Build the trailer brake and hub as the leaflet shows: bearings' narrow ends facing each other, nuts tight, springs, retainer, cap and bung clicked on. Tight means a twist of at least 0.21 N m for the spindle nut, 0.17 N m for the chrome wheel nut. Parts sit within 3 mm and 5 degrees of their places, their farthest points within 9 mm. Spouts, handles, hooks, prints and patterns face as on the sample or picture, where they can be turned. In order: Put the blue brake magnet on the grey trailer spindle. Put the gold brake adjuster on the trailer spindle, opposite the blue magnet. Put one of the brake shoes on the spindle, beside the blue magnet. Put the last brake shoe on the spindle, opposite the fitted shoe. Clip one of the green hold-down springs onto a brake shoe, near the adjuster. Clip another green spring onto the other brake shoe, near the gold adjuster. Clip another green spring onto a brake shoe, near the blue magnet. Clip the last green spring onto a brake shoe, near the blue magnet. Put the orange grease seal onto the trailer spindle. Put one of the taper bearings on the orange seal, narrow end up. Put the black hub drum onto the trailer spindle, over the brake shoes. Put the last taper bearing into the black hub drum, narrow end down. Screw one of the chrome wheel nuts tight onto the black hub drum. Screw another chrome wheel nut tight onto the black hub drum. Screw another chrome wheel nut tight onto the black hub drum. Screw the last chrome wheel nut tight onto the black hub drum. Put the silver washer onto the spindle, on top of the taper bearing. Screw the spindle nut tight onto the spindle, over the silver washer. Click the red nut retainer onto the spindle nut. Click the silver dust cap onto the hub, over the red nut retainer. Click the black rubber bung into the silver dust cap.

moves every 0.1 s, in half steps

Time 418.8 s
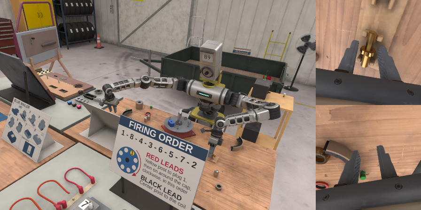C528 R425701589509597524406500534030e483645611 L593712490486597478550526582023e668634500

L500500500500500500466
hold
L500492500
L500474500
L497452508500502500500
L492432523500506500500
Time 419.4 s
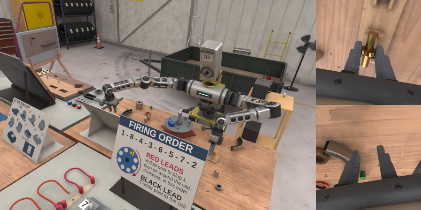C528 R425701589509597524406500534030e483645611 L593707491486597478551526582023e669633501

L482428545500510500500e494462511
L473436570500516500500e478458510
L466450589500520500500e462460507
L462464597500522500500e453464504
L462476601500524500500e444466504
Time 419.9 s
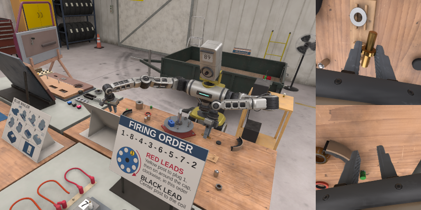C528 R425701589509597524406500534030e483645611 L585691511483596480563526573023e663622504

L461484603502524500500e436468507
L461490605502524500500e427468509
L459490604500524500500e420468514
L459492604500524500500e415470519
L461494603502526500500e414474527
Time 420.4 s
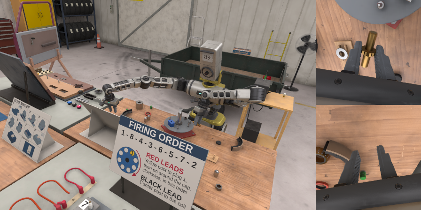C528 R425701589509597524406500533030e483645611 L574688540479597484578526557023e641613507

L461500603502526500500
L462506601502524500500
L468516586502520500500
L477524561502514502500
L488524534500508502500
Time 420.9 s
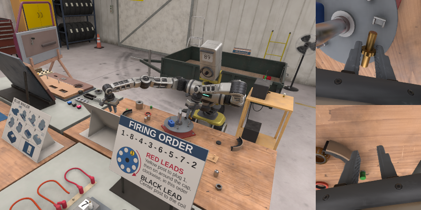C528 R425701589509597524406500533030e483645612 L565691564476597490588526540023e619610516

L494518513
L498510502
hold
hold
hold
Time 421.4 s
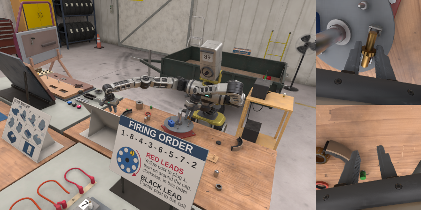C528 R425701589509597524406500534030e483645611 L565694566476597490588526539023e616611517

L500506498
L500514498
L500518498
L500516500
L500514500
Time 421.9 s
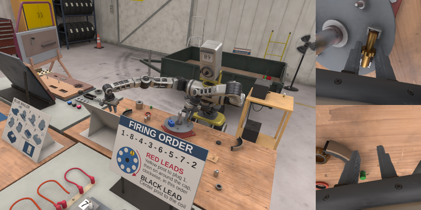C528 R425701589509597524406500534030e483645611 L565697565476597490588526539023e614612517

L500512500
hold
hold
R500486500 L500502500
R500468500
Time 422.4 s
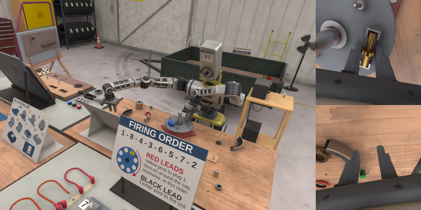C528 R425699589509597524406500534030e483645611 L565698565476596490588526539023e614613517

R500446500
R500434500
R500440498
R500458500
R500474500
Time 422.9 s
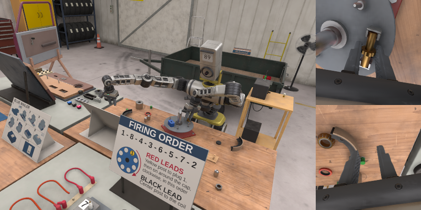C528 R425685589508597524406500533030e485641606 L565698565476596490588526539023e614613517

R500488500
R500496500
hold
hold
hold
R506506503500498500500
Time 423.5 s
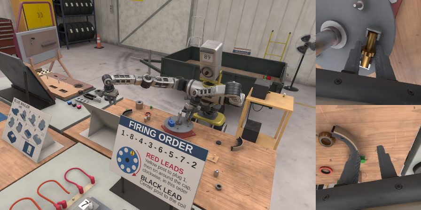C528 R425684589509597524406500533030e486641604 L565698565476596490588526539023e614613517

R511514506500494500500
R516518511500492500500
R526528513500490500500
R538538517500486500500
R545546522500482500500
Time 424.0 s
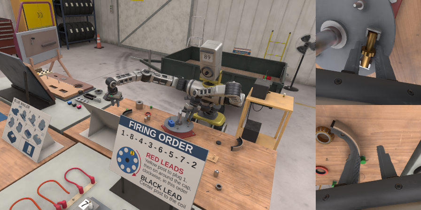C528 R431690592506597525403499525030e482636626 L565698565476596490588526539023e614613517

R547550521500478500500
R542544518498482498500
R532532512498488498500
R519520507500492500500e500518524
R509510504 Le501496504
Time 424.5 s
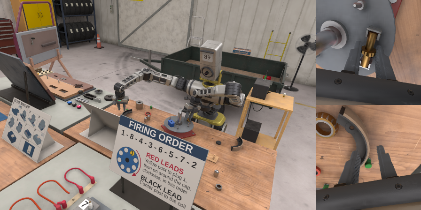C528 R441701596502597526401499511030e482640640 L565698565476596490588526539023e614613517

R504504503500498498500
hold
hold
R502512500 L500502500500500498510
R502522502 L500504500500500498509
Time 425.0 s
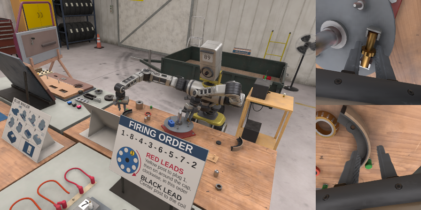C528 R441702597503597526401500510030e482641641 L565698565476597490588526539025e614612518

R500534502
R500540502500502500500 L500500500
R500534502
R500524500e498518502
R500512500e498510500
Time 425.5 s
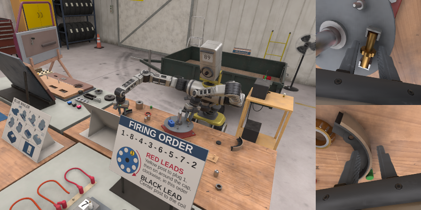C528 R441711597503597526401500511030e481645640 L565699565477597490589526539032e613612518

Re500504502
R500500498
hold
R500500500500500500470
hold
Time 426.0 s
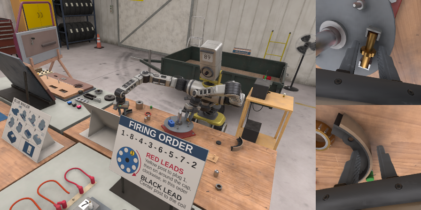C528 R441711597503597526401500511027e481646641 L565699565477597490589526539032e613612518

hold
hold
L500498500
L500484500
R498498500 L500468500
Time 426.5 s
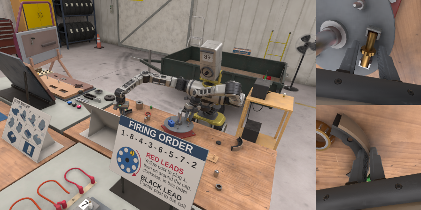C528 R441711597503597526401500511007e481646641 L565697565477597490589526539032e614612518

R500484500 L500454498
R504468499 L503444496500498500500
R519450495500504500500 L516430489500490498500
R540440491500510500500 L532422479499480496500
R566444485500518500500 L557436464497464493500
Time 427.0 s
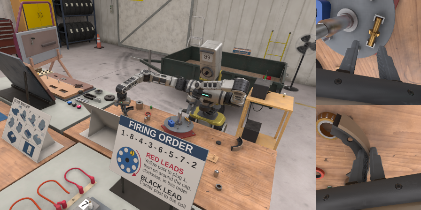C528 R446702596504597525401500514007e482643643 L568680563479597488586524545032e625606517

R584454483500522500500 L580458451498452489500e582474496
R595462480502524498500 L591482443500444488500e586484495
R599468481500524498500 L594500440500440488497
R599476479500524498500e504490511 L594514440500440488500
R601480479500526498500e502490500 L596522442502440488500
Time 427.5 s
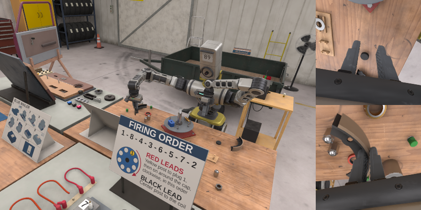C528 R471692591509597524407500536007e483642648 L592676548497598481554517582029e648604514

R602480477500526498500e501490496 L595526444504440487500
R602480477500526498500e500488490 L593526446504442487500
R602480477500526498500e500480486 L593526446504442489500
R602480477500526498500 L593526446506440491500
R604480478500526498500 L593526447508440491500
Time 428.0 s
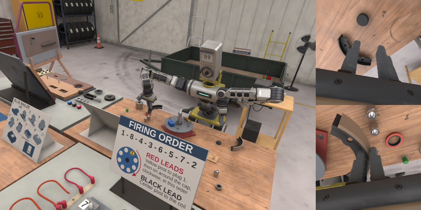C528 R498687585514597521418500558007e483638645 L618682533515598491502509600029e675616511

R604482478500526498500 L591528447508440491500
R602486477500526498500 L588532449508442491500
R602488477500526498500 L586536450507444493500
R600494477498524498500e506466454 L582544452509446495500
R593502478498522498500e509466451 L573550456509450495500
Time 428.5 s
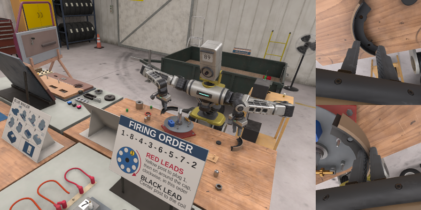C528 R526683579518597517434500575007e484630635 L641691519520597510451501587029e702643519

R570514484500518498500e505480458 L552550471505464495500
R543522489500512498500e503490470 L529544483501480496500
R519518493 L514530492500492498500
R509512497 L505516497
hold
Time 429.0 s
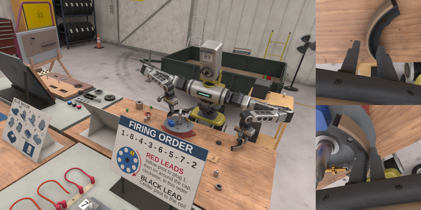C528 R537688577520597515441500581007e485627628 L649701515520596517435499576029e708653525

R500500500500500498500 L500502500498500500500
hold
hold
R498504500500504500500
R498512500500506500500
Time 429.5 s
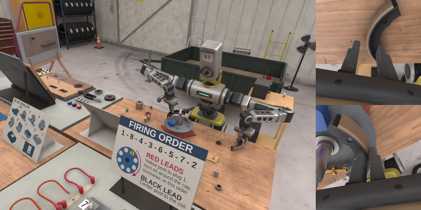C528 R536688577521597515442500582007e485628628 L649701515520597517435500576029e708653525

R498514500
R500514498
R500518498
R500522500
R500520500
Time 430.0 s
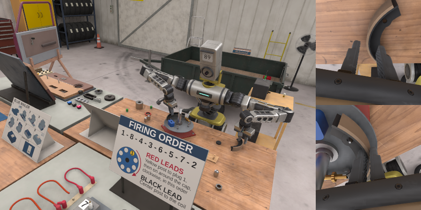C528 R536694577521597515444500583007e484630627 L649701515520597517435500576029e708653525

R500514500
R500506500
hold
hold
R500502500500500500510 L498510498
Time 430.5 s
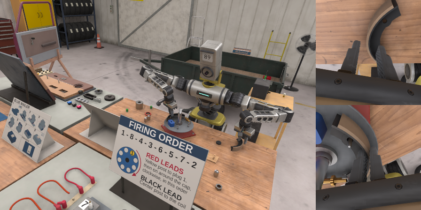C528 R536695577521597515444500583007e484630627 L649701515520597517435500576029e708653525

R500502500500500500509 L498522498
L500534498500502500500
L500540500
L500534500
L500522500
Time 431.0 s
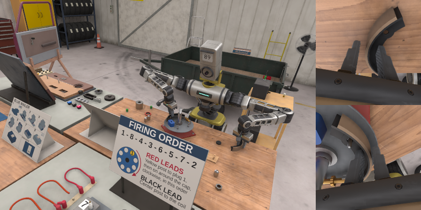C528 R536696577521597515444500583016e484630627 L649710514520597517436500577029e707654525

L500510500
hold
hold
L500500500500500500471
hold
hold
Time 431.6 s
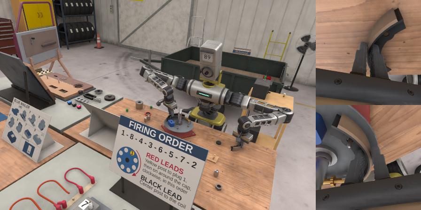C528 R536696577521597515444500583016e484630627 L649711514520597517436500577007e707654525

hold
R500498500 L500498500
R500484500 L500484500
R498468500 L496468501
R492454497500498502500 L479452504500504500500
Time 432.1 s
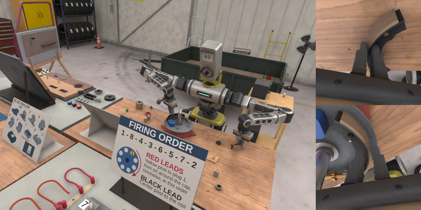C528 R536691577521597515443500582016e484629628 L648706515520597516436500577007e707653525

R483446491498496502500 L458440509500506500500e468462462
R458446472495490505500e508480503 L434444515500510500500e445450443
R433454455494484509500 L417454522502514500500e422438435
R418468445492480511500 L407464522502514500500e405424438
R411480441490478512500 L403470521500514500500e396426447
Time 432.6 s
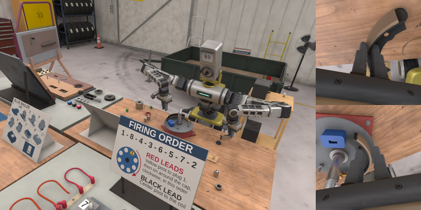C528 R520678566513599511433500574016e485625627 L627694519522597514446500584007e690638510

R409488441490478512500 L401476521500514500500e390438456
R411494439488478512500 L400480523502514500500e390450466
R413502440488478510500 L400480523502514502500e388458478
R416508444488478510500 L400480523500514502500e388462488
R436518458490484508500 L401480521500514500500
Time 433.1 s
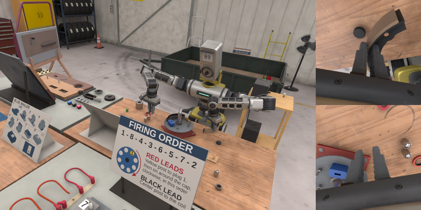C528 R497678550502600502419500559016e485627621 L600688526524596511458500591007e659624502

R458524472493490505500 L399480521500514500500
R480520484495494503500 L401482521500516502500
R495512495 L401482521500516502500
R500506500 L401484521500514502500
L399488521500514500500
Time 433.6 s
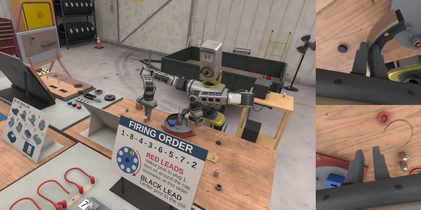C528 R493682548500600500417500556016e485629619 L573683533525596508471500596007e629621505

R500500500 L401494519500514500500
L409502518500514502500e414506537
L433514512500510502500
L458522507500506500500
L482520501
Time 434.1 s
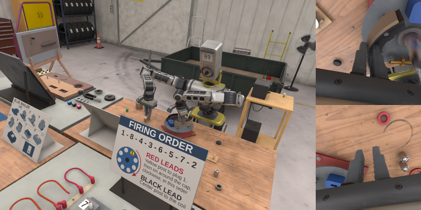C528 R493682548500600500417500556016e485629620 L554686537526596506481500598007e609624513

L494510499
L500504498
hold
hold
hold
L500506500500498500500
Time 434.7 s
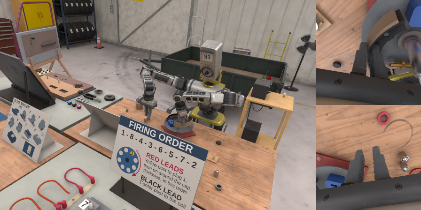C528 R493682548500600500417500556016e485629620 L554688537526597505481500598007e608625513

L500512502500494500500
L502514502
L500514500
L500518500
L500522500
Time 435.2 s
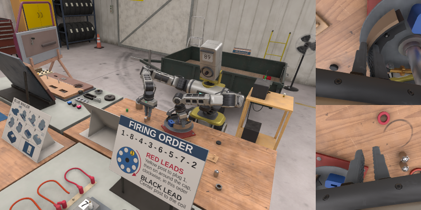C528 R493682548500600500417500556016e485629620 L554693537525597506478500598007e608627513

L500522500
L500514500
L500506500
hold
hold
L500504500500500500510
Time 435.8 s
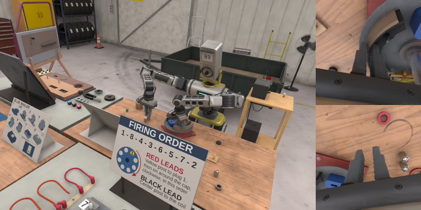C528 R493682548500600500417500556016e485629620 L554695537526597506478500598007e607628512

L500504500500500500509
hold
hold
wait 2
L500484500
L500466498
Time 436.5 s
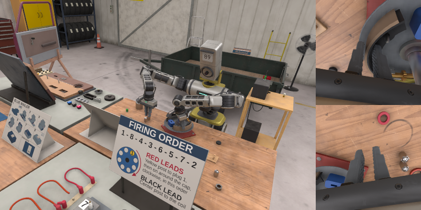C528 R493682548500600500417500556016e485629620 L554694537526596506478500598016e607628512

L502452488500498502500
R500500498500500500525 L503448474499496504500
R507502485498500502500 L506460444499492508500
R514504468493500503500 L509476414496488513500
R524508443491500506500 L510490396495484515500
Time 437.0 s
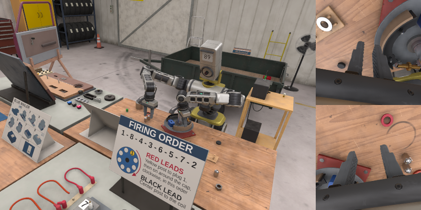C528 R494682544499600498417500556041e485628617 L555683525519598505472500596016e616624509

R532510424486500510500 L511500392495484515500
R538510413484500511500 L511510392493484515500
R541510408482500511500 L511514394493484515525
R540512403481500513500 L511514394493486515500e535512484
R534512402481500513500e537496431 L511514394491486515500
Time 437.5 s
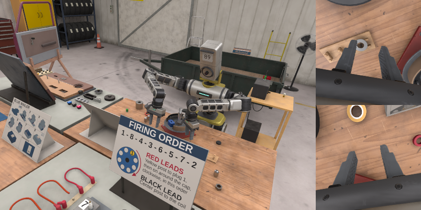C528 R504685520488598483417500556041e492627599 L558686495504600502458500591041e628627503

R518512402479500513500e538500436 L511512394491484515500
R496512400477500514500 L511514394491484515500
R471512403477500514500 L511516394491486515500
R447510409479500515500 L511516394491486515500
R429510420479500515500 L511520394489484514500
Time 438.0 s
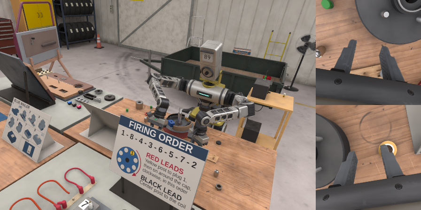C528 R501688494476591465417500556041e501631583 L561689466490599494445499584041e632634499

R419510429481500513500 L510524396490484512500
R416512434481500513500 L509530402490486512500
R416516434481500513500 L508536410490488510500
R423526440484500511500 L505540436493490507500
R432536449486500510500 L502540466495494505500
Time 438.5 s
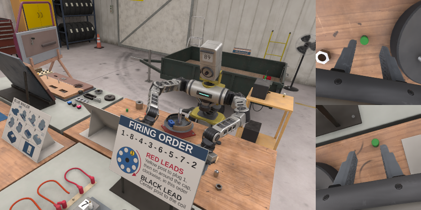C528 R480693475467580451417500556041e507643574 L564698441481597484435500576041e627643499

R453540467488500508500 L500528486
R476540486 L499514496
R489528496 L498504502
R494514499
R498504502
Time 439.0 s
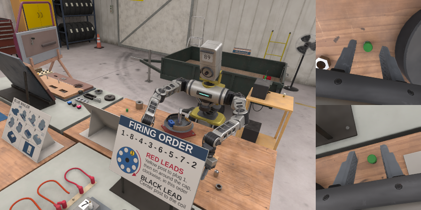C528 R474702470464577447417500556041e511652569 L564703439480597483435500576041e627646498

hold
hold
hold
R500508500
R498520500
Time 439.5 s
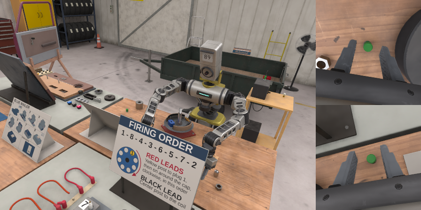C528 R474703470464577447417500556041e511652569 L564702439480597483435500576041e627646498

R500532498
R500538498
R500532500
R500524500
hold
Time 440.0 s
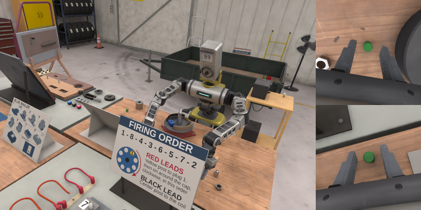C528 R474711470464577447417500556041e513657568 L564702439480597483434500576041e627646498

hold
R500500500
hold
R500500500500500500460
hold
hold
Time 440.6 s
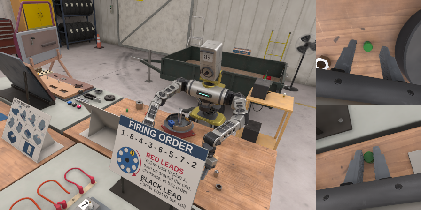C528 R474711470464577447417500556017e513657568 L564703439480597483434500576041e627646498

hold
R500498500
R500484500
R502466502
R510444510
R521428518500502500500
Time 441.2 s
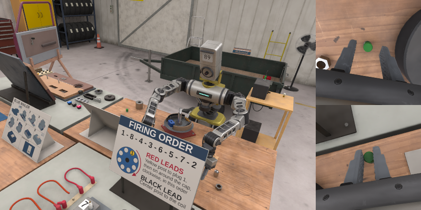C528 R475702472464576447417500556017e510652570 L564703439480597483435500576041e627646498

R539428533500504500500
R556438549500504500500e463416550
R566452561500506498500e471422550
R574462566502506498500
R579470567502506500500
